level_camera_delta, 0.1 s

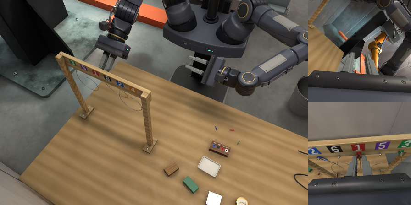R -202 645 559, -40 57 -71, -87 -1 49, 11. L 119 701 650, -84 7 54, 35 -71 62, 26. Camera 979, -3 83 55, 100 3 0

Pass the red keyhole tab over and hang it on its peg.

R500504500500500500489 L500500500500500500500
